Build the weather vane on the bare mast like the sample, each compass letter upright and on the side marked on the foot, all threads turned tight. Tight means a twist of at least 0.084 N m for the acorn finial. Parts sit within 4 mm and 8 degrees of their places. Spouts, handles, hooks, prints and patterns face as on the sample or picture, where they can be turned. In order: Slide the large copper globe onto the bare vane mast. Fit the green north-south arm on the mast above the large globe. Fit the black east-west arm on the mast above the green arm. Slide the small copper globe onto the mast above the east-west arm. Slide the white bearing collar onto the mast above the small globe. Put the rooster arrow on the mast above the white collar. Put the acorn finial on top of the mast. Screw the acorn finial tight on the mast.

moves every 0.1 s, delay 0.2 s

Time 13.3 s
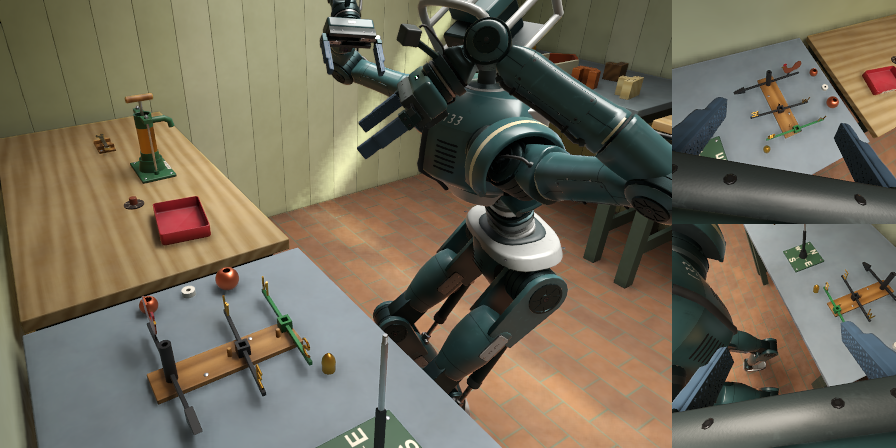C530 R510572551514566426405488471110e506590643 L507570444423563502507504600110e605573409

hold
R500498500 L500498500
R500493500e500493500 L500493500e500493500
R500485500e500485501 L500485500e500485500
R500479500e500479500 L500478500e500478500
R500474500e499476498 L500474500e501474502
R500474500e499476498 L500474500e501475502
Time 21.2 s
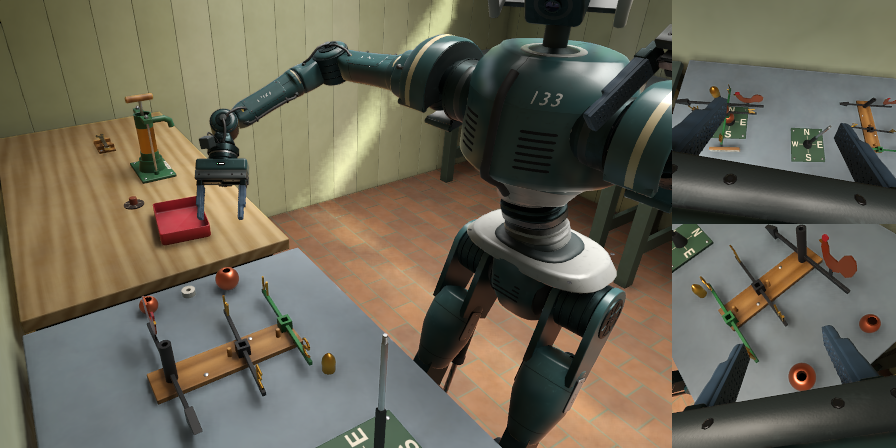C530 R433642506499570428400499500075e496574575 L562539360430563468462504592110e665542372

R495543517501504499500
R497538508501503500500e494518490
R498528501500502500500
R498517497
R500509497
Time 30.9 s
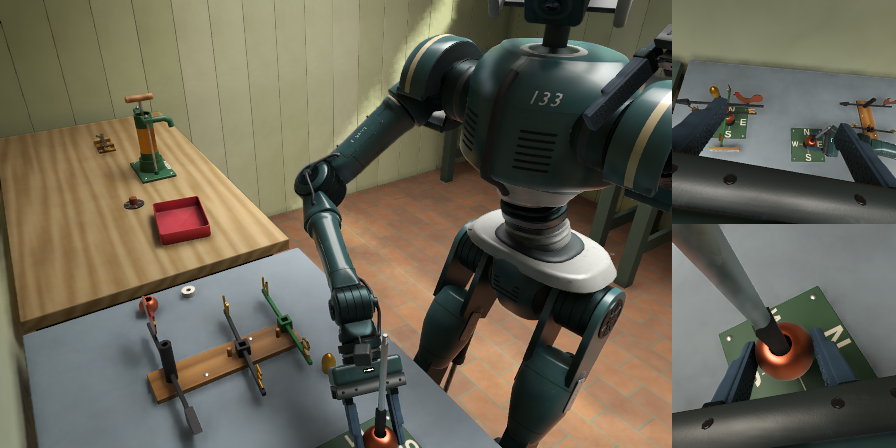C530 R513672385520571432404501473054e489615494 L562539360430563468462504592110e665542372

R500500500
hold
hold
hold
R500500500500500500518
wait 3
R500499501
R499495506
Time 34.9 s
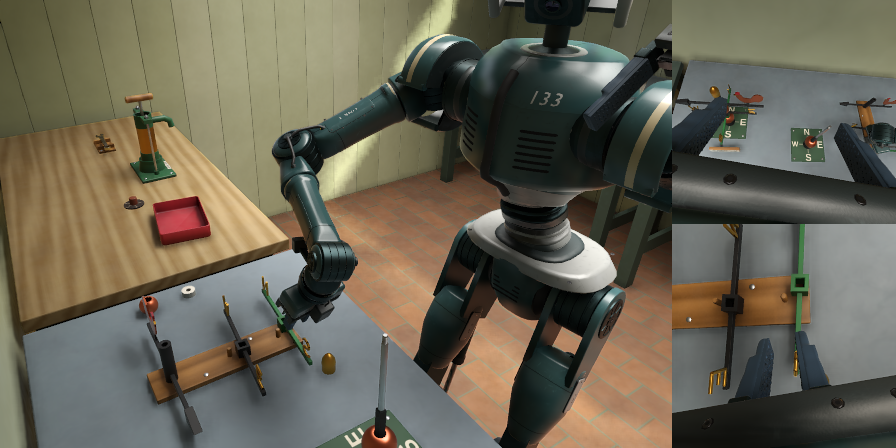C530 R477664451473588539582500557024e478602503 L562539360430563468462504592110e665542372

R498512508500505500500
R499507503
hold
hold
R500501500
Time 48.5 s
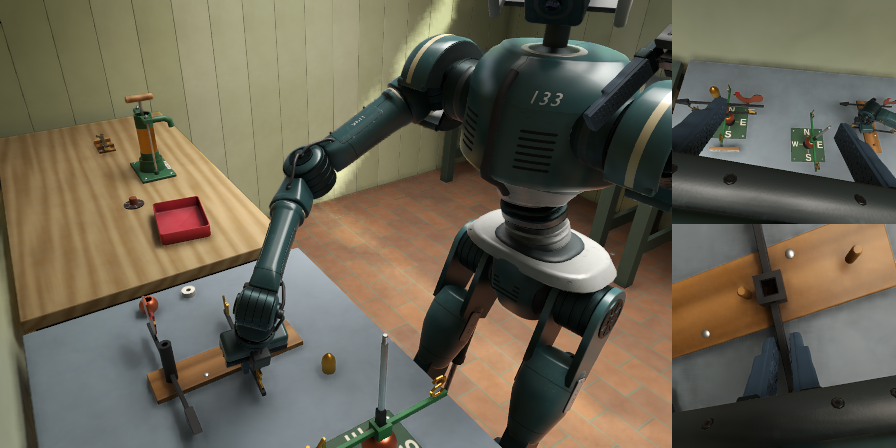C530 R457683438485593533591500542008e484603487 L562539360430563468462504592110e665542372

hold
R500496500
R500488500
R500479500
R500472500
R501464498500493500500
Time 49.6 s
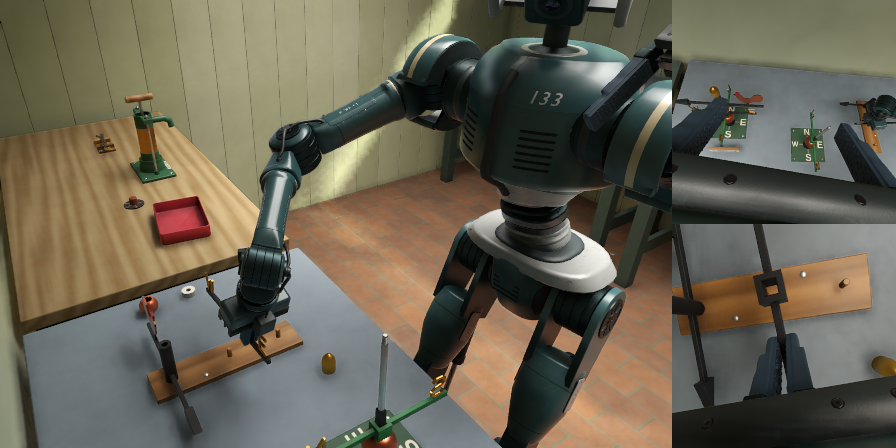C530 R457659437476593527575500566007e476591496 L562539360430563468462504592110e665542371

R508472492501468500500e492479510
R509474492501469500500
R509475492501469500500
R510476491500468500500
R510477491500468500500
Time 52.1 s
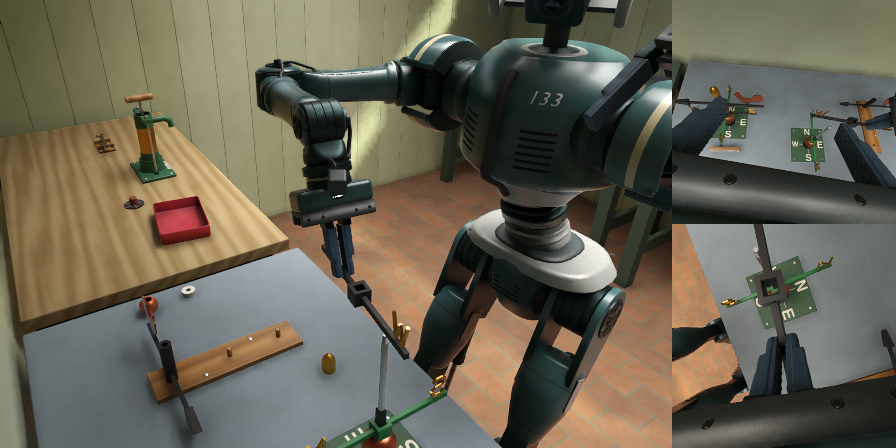C530 R503609410518593467411500454007e471567499 L562539360430563468462504592110e665542372

hold
hold
hold
R499499493
R499499485
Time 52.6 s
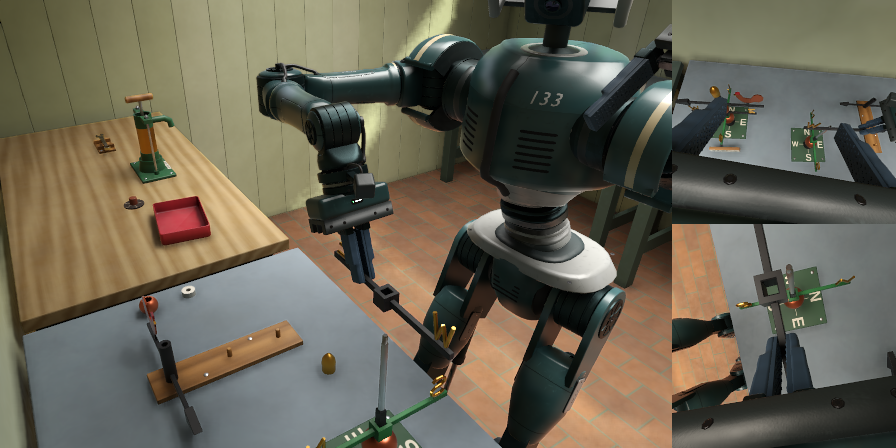C530 R507609408520592467415500448007e472567496 L562539360430563468462504592110e665542372

R499502480
R499505480
R499511486
R499514494
R499515499
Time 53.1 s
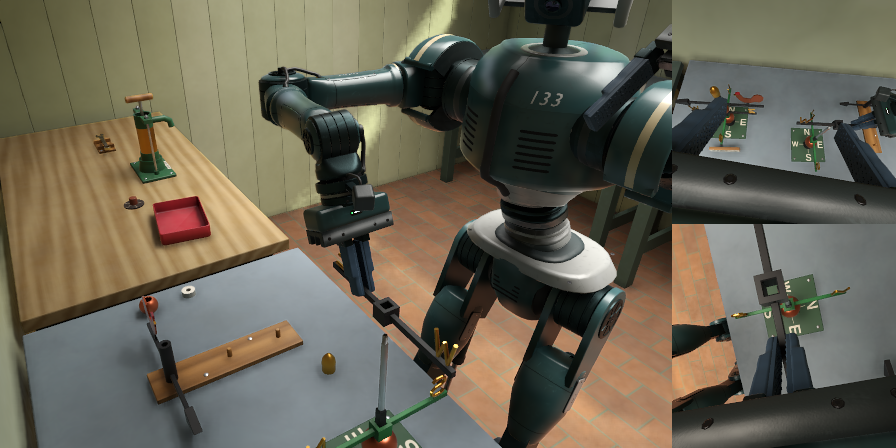C530 R507610400520592467415501448007e474569489 L562539360430563468462504592110e665542372

R500515501
R500517500
R500519500
R500527500
R500536500
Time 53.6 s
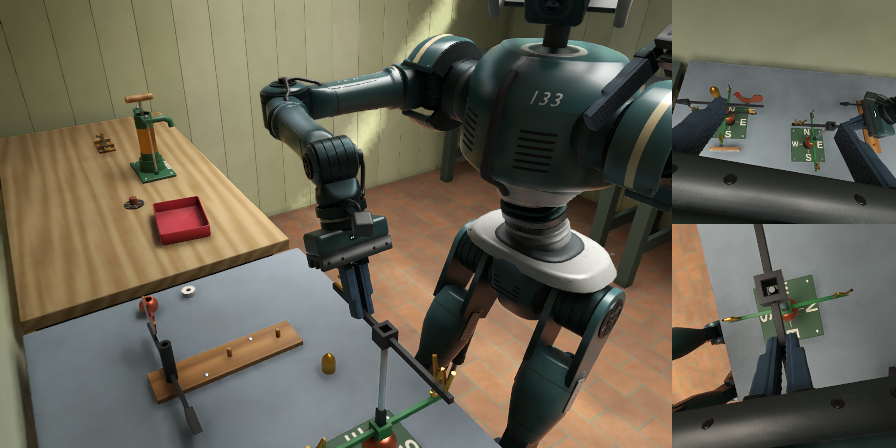C530 R506619399520592467415500448007e474573489 L562539360430563468462504592110e665542372

R501542500
R501542500
R501536500
R500529500
R500519499
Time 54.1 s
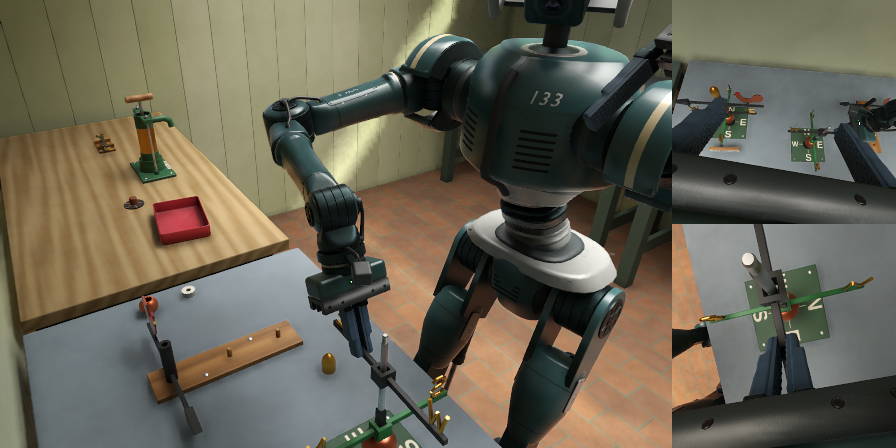C530 R506639399520592467414501448007e476584489 L562539360430563468462504592110e665542372

R500511500
R501504500
R501501500
hold
hold
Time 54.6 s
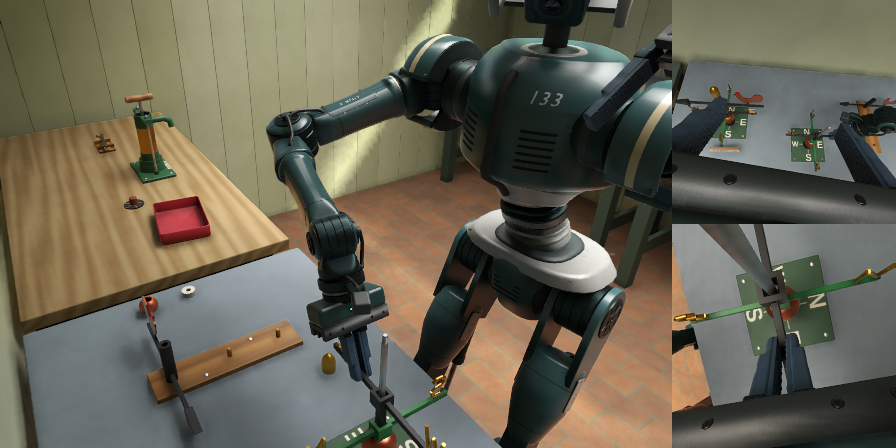C530 R507647398520592467414500448007e477587489 L562539360430563468462504592110e665542372

R499503501e499498501
R499507502500499499500
R499510501
R500512500
R500514500499500500500
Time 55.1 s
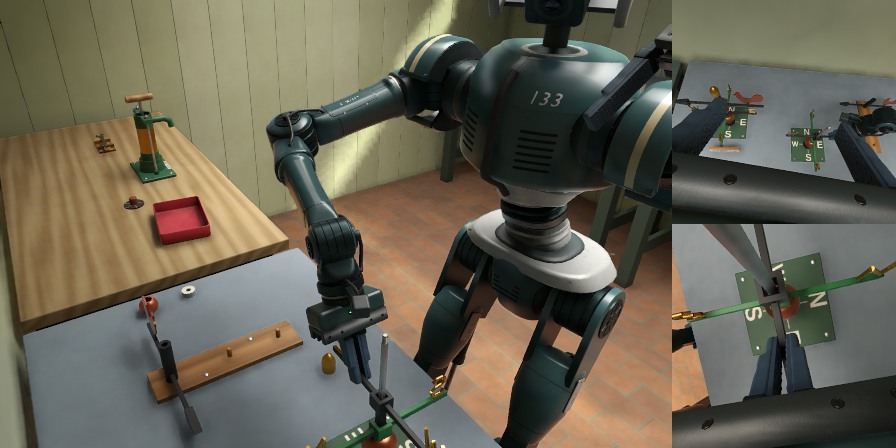C530 R506650399521592468415501448007e477587489 L562539360430563468462504592110e665542372

R500516500
R500514500
R500509500
R500503500
hold
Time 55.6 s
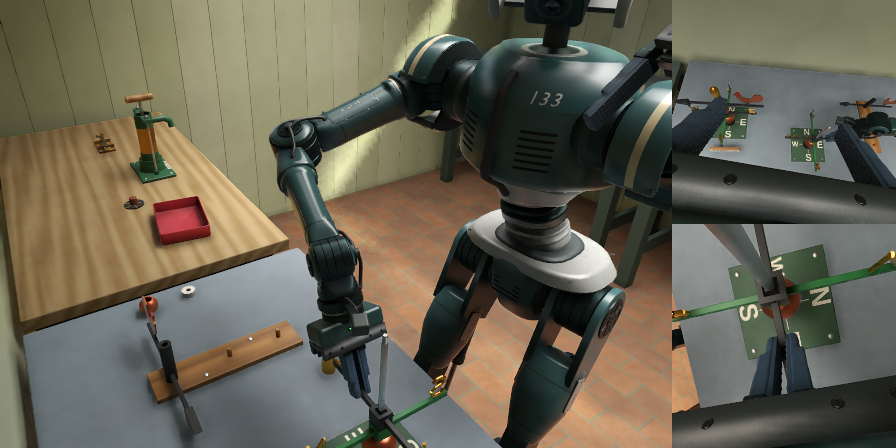C530 R506657399521592467415501448007e478591488 L562539360430563468462504592110e665542372

hold
R500501500500500500517
hold
hold
hold
R499496502
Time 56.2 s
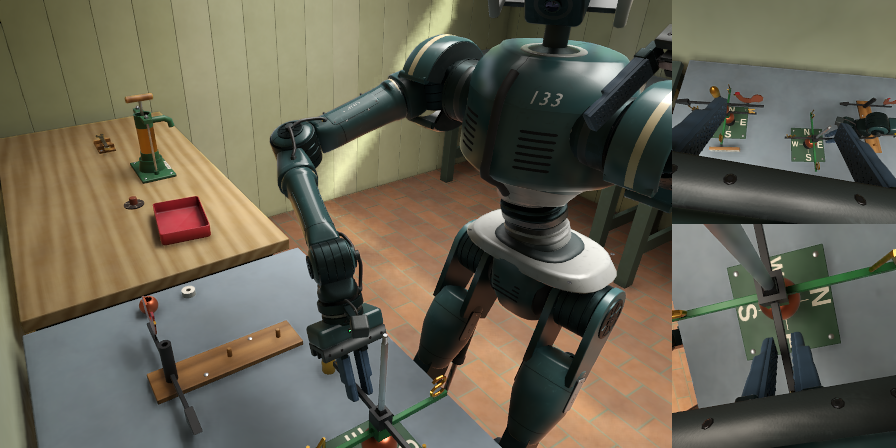C530 R506658399521592467415501448024e478591488 L562539360430563468462504592110e665542372

R498488504
R495480508
R492474512
R489474516500502500500
R486478521500505500500
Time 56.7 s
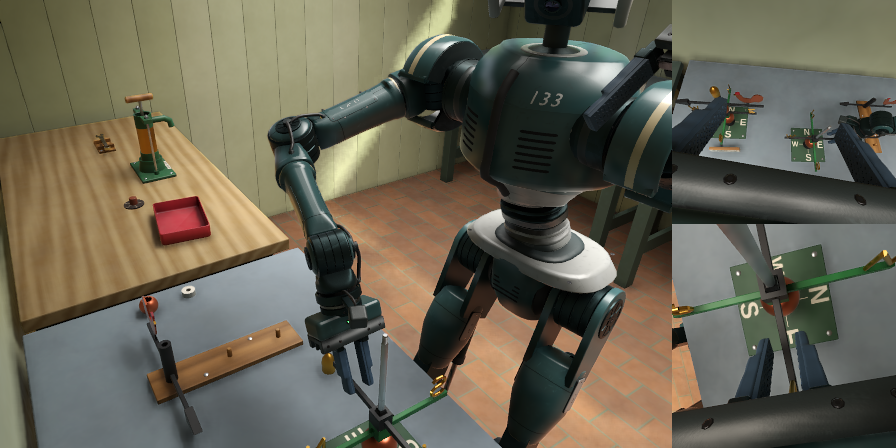C530 R505652401521592467415500448024e476588492 L562539360430563468462504592110e665542372

R482486525499509499538
R478495530499512499500
R473503536498516499500
R468509542497521498500
R464512546496525498500
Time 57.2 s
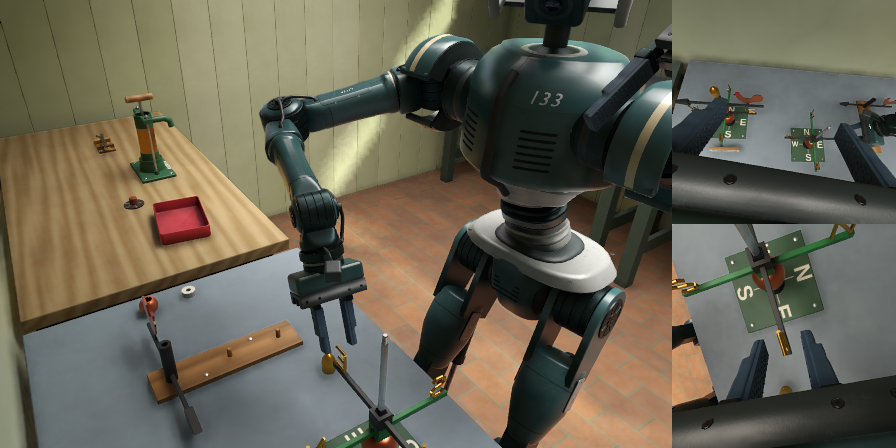C530 R496644414516591462408500461044e471584511 L562539360429563468462504592110e665542372

R463512547496528499500
R462511545496530500500e509498552
R459511543496532500500e511497546
R457511540495533501500
R456510537495532502500
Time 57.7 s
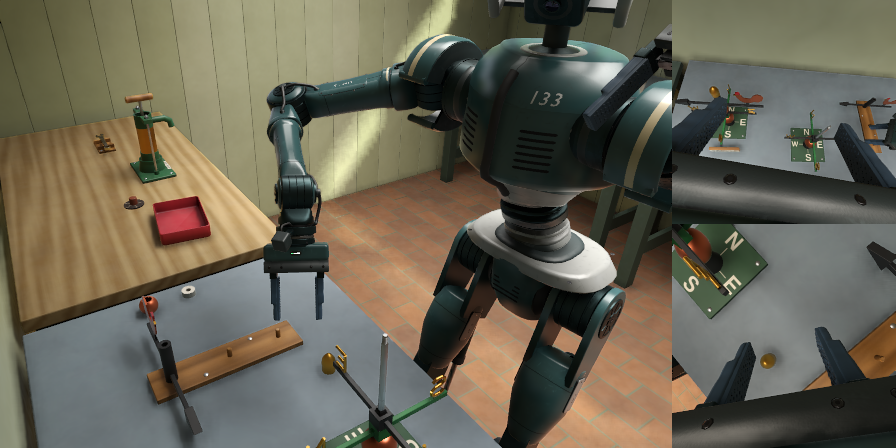C530 R476650438496588452401501510062e475584540 L562539360429563468462504592110e665542372

R455509535496532502500
R452509534496533502500
R451510532496533503500
R449510531497533504500e503503505
R447509530497533504500
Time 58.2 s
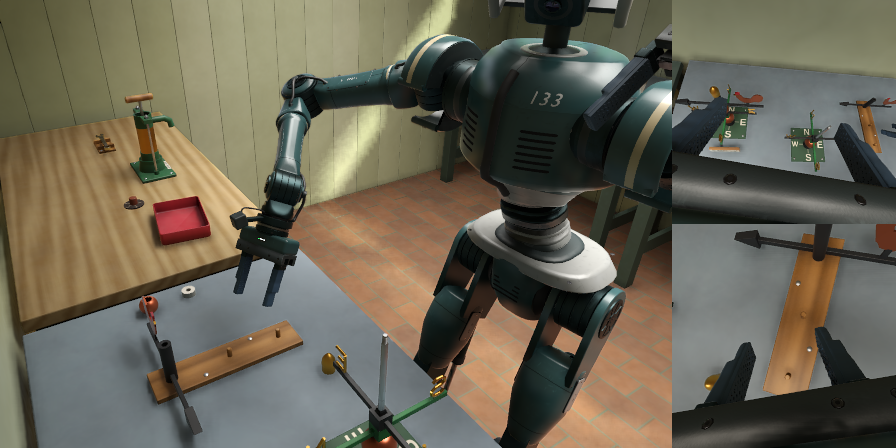C530 R451655457465583457424502565062e480586552 L562539360429563468462504592110e665542372

R444509530497533505500
R443510530498532505500
R441510531499530505500
R444510529499527504500e494509480
R450511526500523504500e494508478
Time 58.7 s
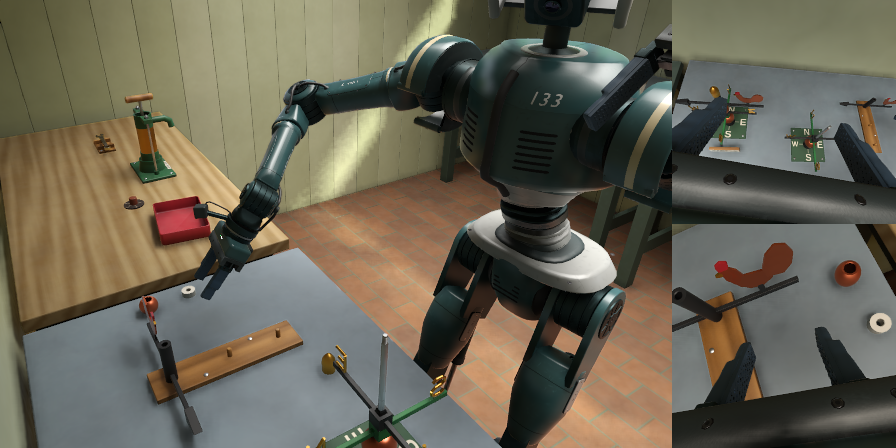C530 R422660474440578482473502596062e480591548 L562539360430563468462504592110e665542372

R458513520500517503500
R466518515500513502500
R476519509500509502500
R485517504500504501500
R493512501
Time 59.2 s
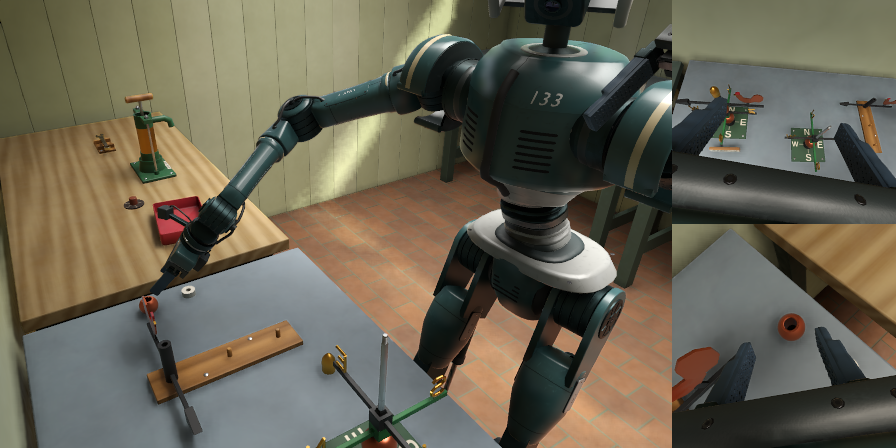C530 R399668486434575504508502600062e477597536 L562539360430563468462504592110e665542372

hold
R500501499
hold
hold
hold
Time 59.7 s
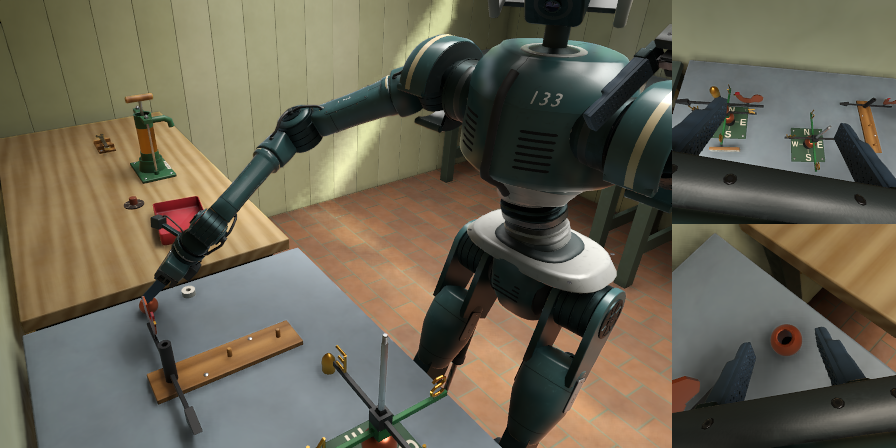C530 R396672486433574505509502600062e477598534 L562539360430563468462504592110e665542372

hold
R500500499
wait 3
R497508500
R493516500
R491523501501501500500
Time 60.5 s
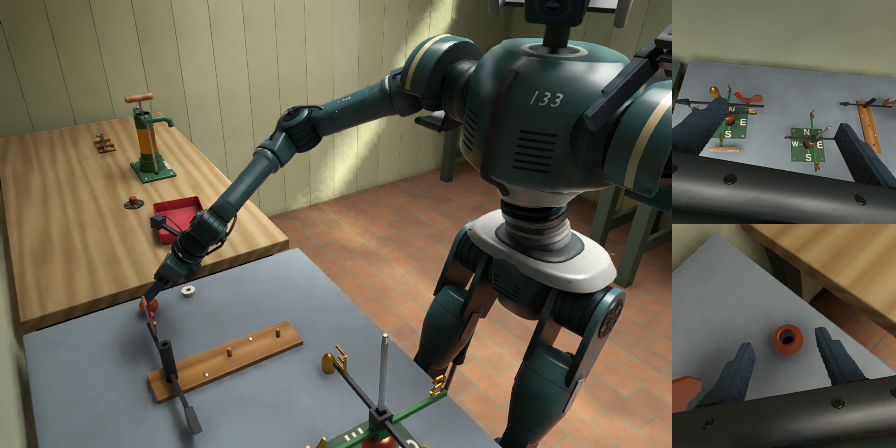C530 R395673486433574505509502600062e477599533 L562539360430563468462504592110e665542372

R489524501
R491520501
R494514501
hold
R499502500
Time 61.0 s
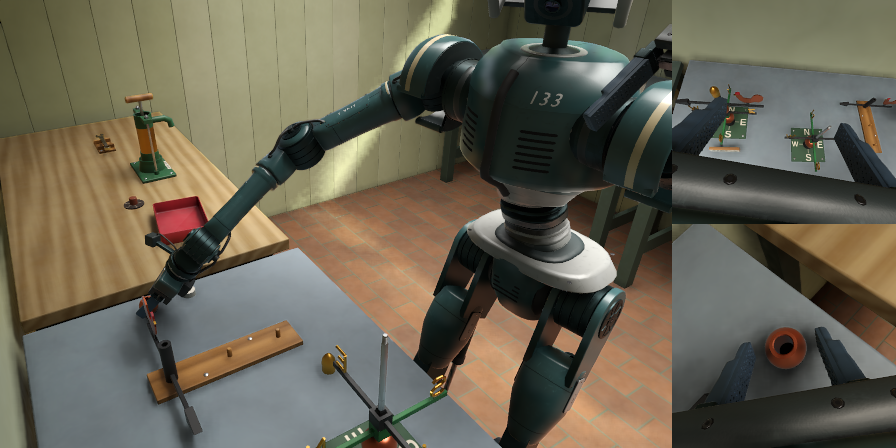C530 R391684486434575506510501599062e479605522 L562539360430563468462504592110e665542372

R500500500
hold
R500500500500500500467
hold
hold
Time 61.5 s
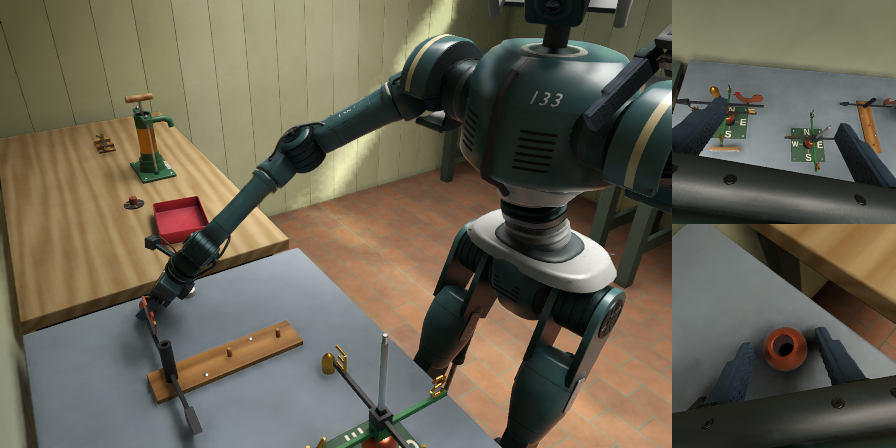C530 R391685486434574506510501599060e479605522 L562539360430563468462504592110e665542372

hold
hold
hold
R500499500
R500492500
R500484500
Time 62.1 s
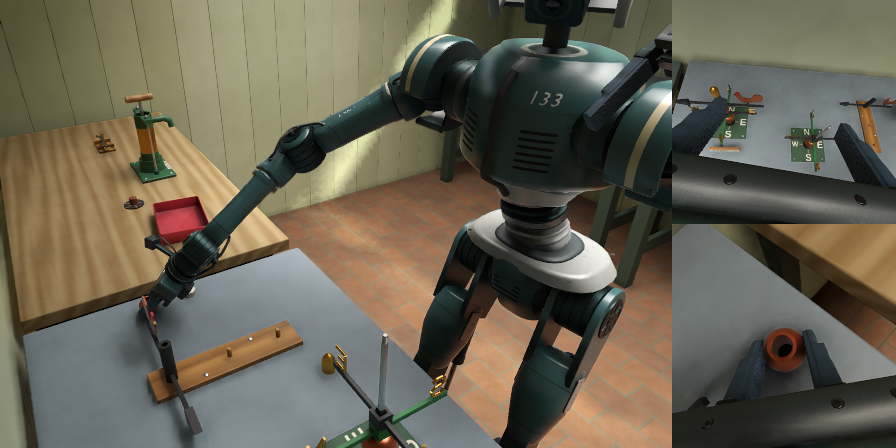C530 R391685486434574506510501599038e479605522 L562539360430563468462504592110e665542372

R500476500
R501472499500499500500
R504468496500497500500
R509467492500494500500
R516471487500491500500e497482521
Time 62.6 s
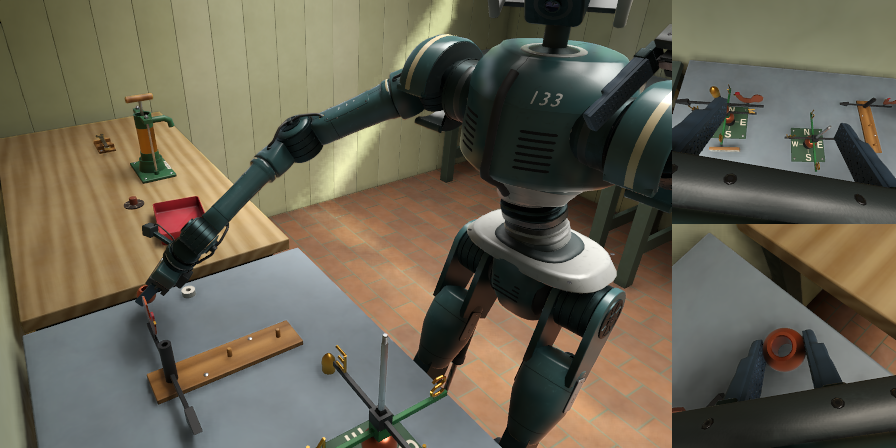C530 R391673486433574505509501600038e477599530 L562539360430563468462504592110e665542372

R522475481500489500500
R531478473500486499500
R538477467500482499500
R542476463500478500500
R544475462500475500500
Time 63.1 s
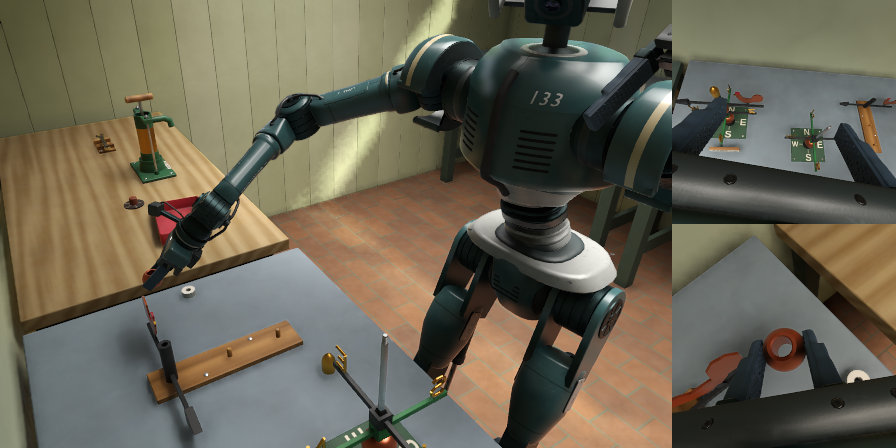C530 R403659476434574491488501599038e477591541 L562539360430563468462504592110e665542372

R545475461500473500500
R546475460500471500500e499486507
R547475460500470499500
R547475460500469499500
R548475461499468499500
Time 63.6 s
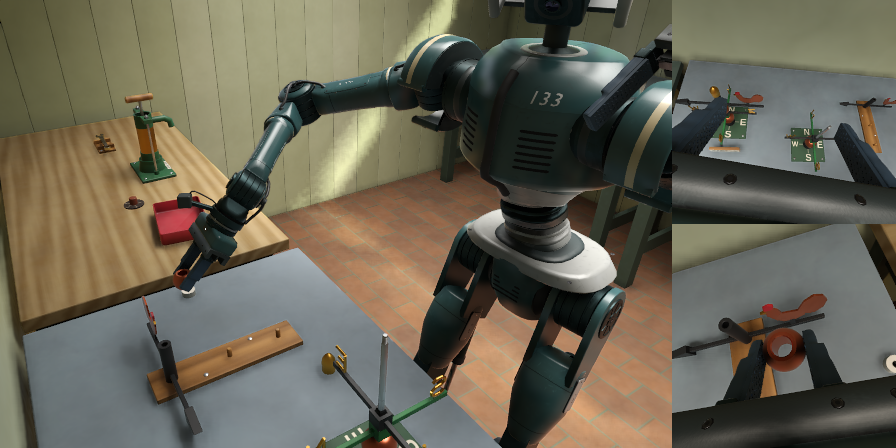C530 R427645455444574462443500583038e477585546 L562539360430563468462504592110e665542372

R548475462499468500500
R548474462500468500500e493487489
R548475462500468500500
R548474463500468500500
R549475464500469500500
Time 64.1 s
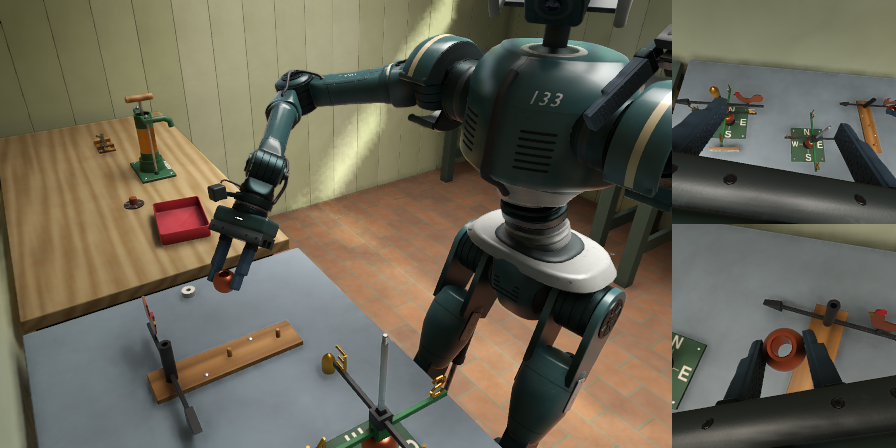C530 R453631435475574438407500538038e474579542 L562539360430563468462504592110e665542372

R549475465500471500500
R549475465499472499500
R549475465499473499500
R549477466500475500500e495494457
R548479467500479500500e497492456
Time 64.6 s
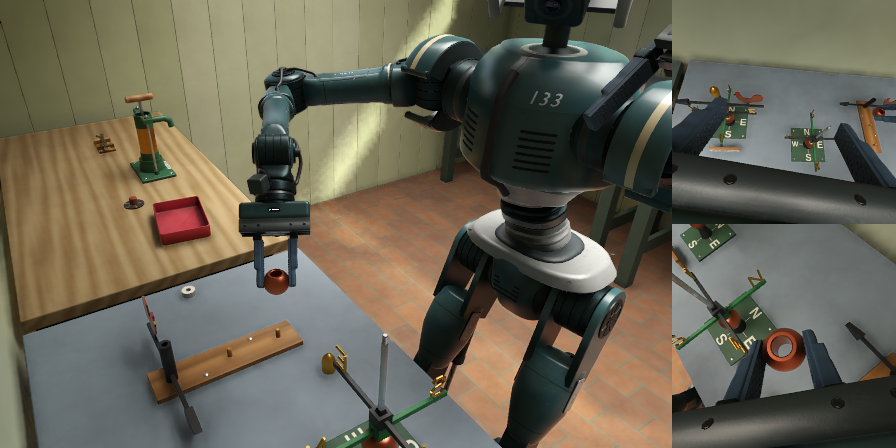C530 R479618416511573433401500484038e470577526 L562539360430563468462504592110e665542372

R546482468500482500500
R539487472500486500500
R532491477499490500500
R522495483499494500500
R514498489500497500500
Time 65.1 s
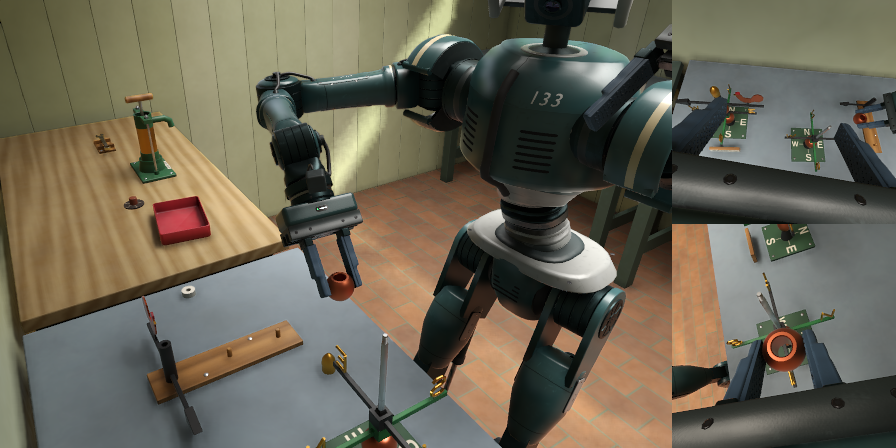C530 R502609400533574441412500452038e470574505 L562539360430563468462504592110e665542372

R507499495
hold
hold
hold
hold
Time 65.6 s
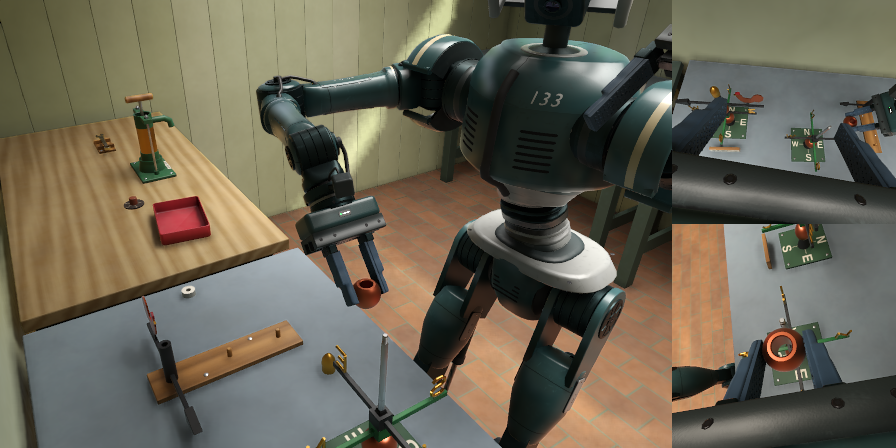C530 R508608396535573442414500448038e471574500 L562539360430563468462504592110e665542372

hold
hold
R499501501
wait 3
R504499493
R509499486
R514500479
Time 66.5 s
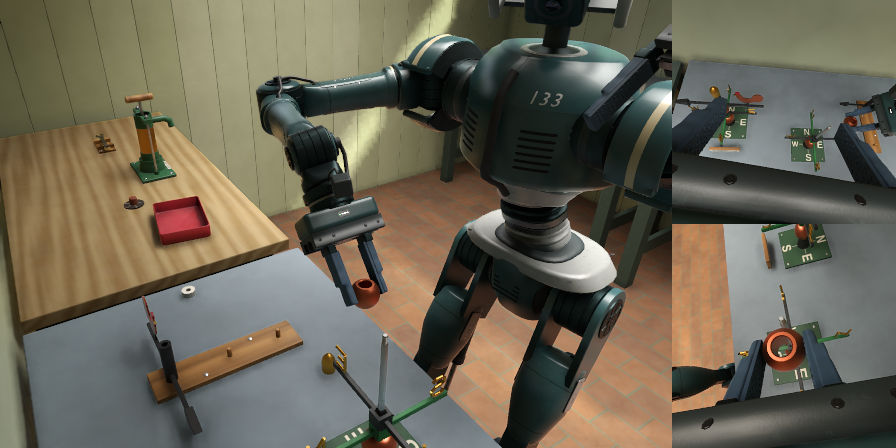C530 R508608396535573442414500448038e471574500 L562539360430563468462504592110e665542372

R515503477
R511509483499500501500
R506515491
R502518497
R501520499
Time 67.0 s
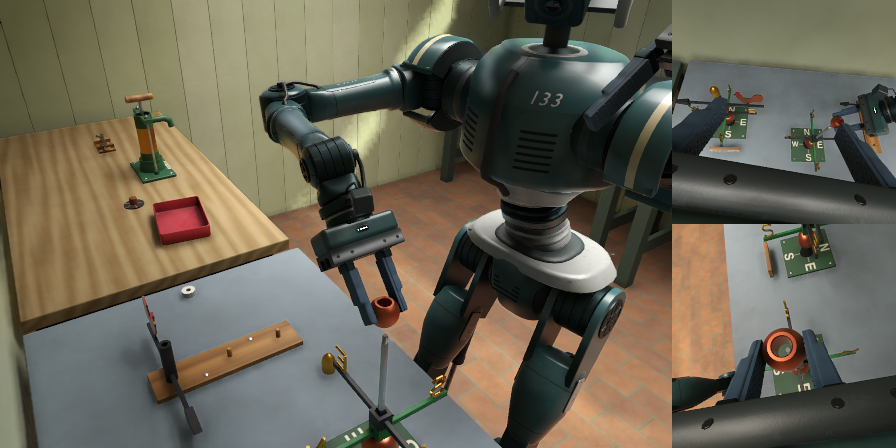C530 R514610387535574442414500448038e474576490 L562539360430563468462504592110e665542372

R500523500
R500527500
R500535500e503514499
R500544500
R500547500
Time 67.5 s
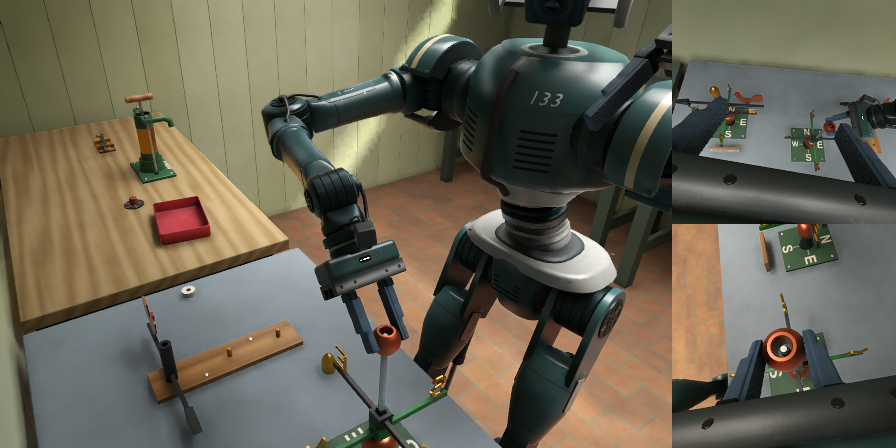C530 R514623386535573442414499448038e475582490 L562539360430563468462504592110e665542372

R500545500
R500538500
R500531500
R500522500
R500513499
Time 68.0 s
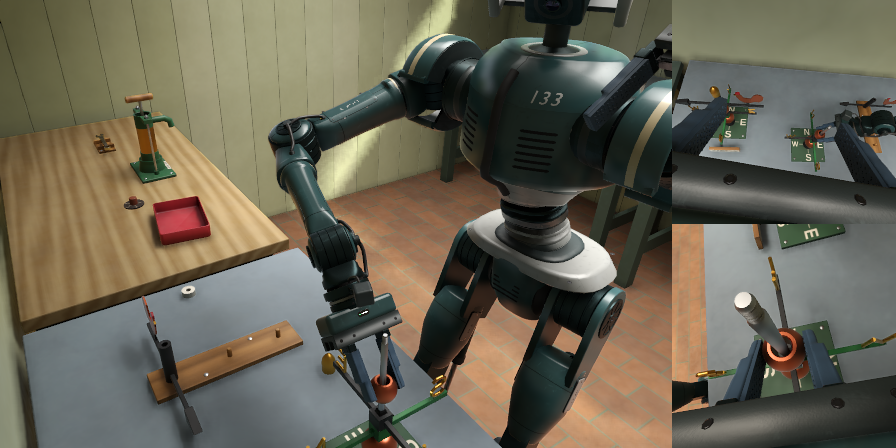C530 R514646386535573442414500448038e478593490 L562539360430563468462504592110e665542371

R500506500
hold
hold
hold
R500500500
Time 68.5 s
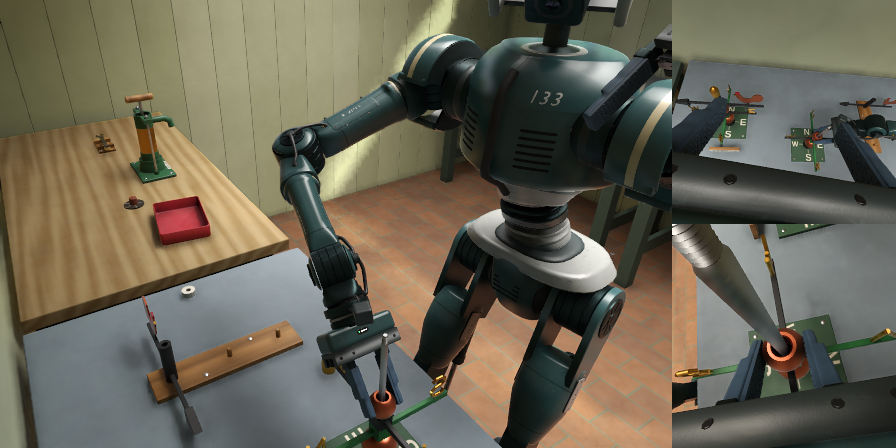C530 R514650386535573441414500449038e479595490 L562539360430563468462504592110e665542371

hold
hold
hold
R500500500500500500520
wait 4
R498497504
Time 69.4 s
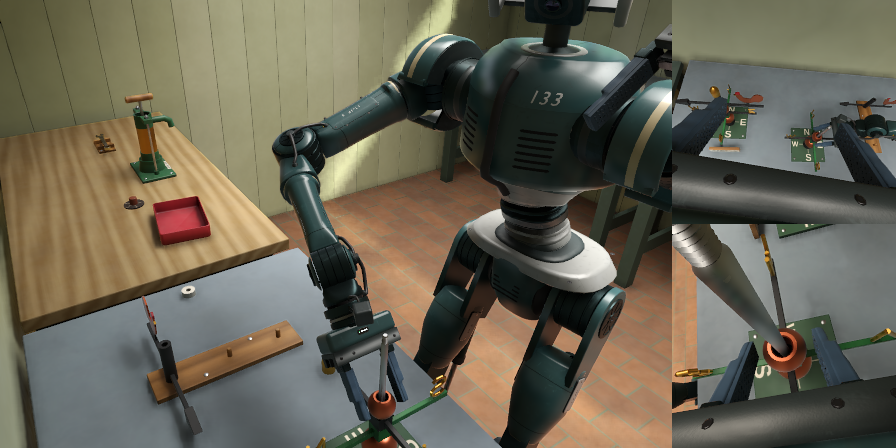C530 R514650386535573441414500449058e479595490 L562539360430563468462504592110e665542371

R495492509
R490487516
R487483522
R480482529501503500500
R474483536501507500493
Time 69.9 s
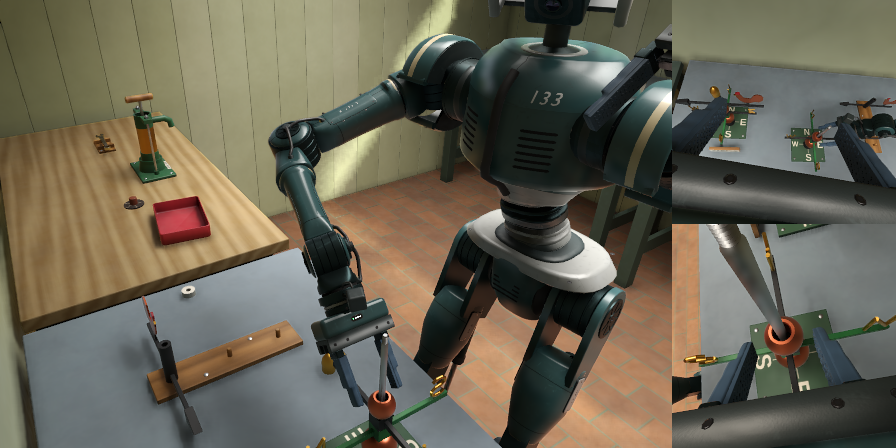C530 R510645392534573441414499449058e476592497 L562539360430563468462504592110e665542371

R468488540501512500500
R464493542501516500500
R461497544502519500500
R459498545502521500500
R459499545502523500500e505490549
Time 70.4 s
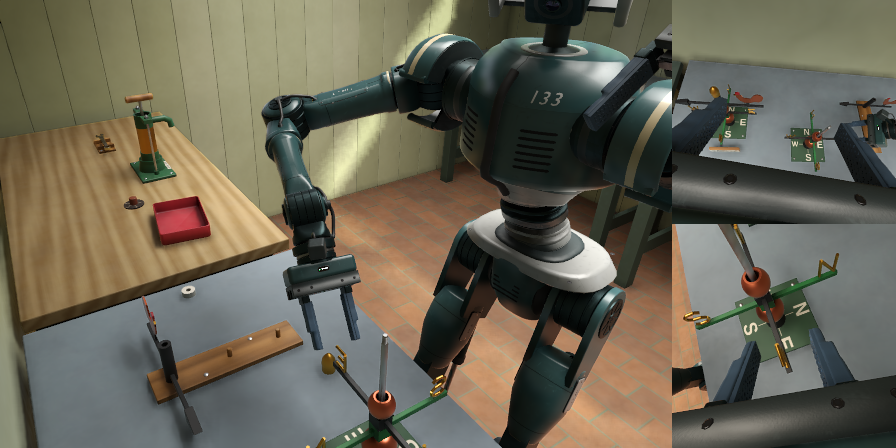C530 R493640413519575436404500471051e472586522 L562539360429563468462504592110e665542371

R458500546502526500500e508490547
R458502546502527500500e511493544
R457505548502528499500e514496541
R457506548502529499500e515496537
R457509549502530499500e514494530
